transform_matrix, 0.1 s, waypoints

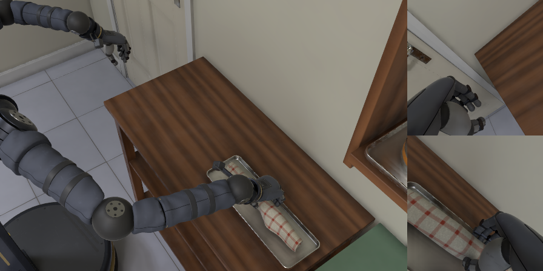R 533 -647 846, 6 -1 -100, 100 -7 7, 31, tips 16 22 125, 21 69 126, 4 68 125, -12 66 122, -28 64 109. L 568 76 915, 0 0 -100, -98 18 0, 18, tips 15 -30 125, 21 -64 126, 4 -64 126, -12 -64 122, -27 -66 109. Base. Camera -47 -1044 1955, 43 48 -76, 73 -69 -2
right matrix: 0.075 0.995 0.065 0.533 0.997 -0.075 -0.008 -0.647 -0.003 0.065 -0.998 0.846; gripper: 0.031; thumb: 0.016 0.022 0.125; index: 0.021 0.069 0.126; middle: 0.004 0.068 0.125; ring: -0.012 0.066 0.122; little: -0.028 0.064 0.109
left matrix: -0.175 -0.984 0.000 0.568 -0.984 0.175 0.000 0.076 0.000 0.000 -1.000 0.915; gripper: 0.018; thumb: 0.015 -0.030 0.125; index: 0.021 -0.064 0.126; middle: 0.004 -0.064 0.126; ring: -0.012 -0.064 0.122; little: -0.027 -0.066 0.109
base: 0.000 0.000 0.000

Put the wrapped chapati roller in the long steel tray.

right matrix: 0.076 0.995 0.065 0.530 0.997 -0.075 -0.008 -0.647 -0.003 0.066 -0.998 0.835; gripper: 0.017; thumb: 0.016 0.041 0.120; index: 0.021 0.058 0.124; middle: 0.004 0.063 0.124; ring: -0.012 0.061 0.121; little: -0.028 0.063 0.109
left matrix: -0.177 -0.984 -0.001 0.568 -0.984 0.177 0.005 0.077 -0.005 0.002 -1.000 0.915; gripper: 0.019; index: 0.021 -0.063 0.126; ring: -0.013 -0.063 0.122
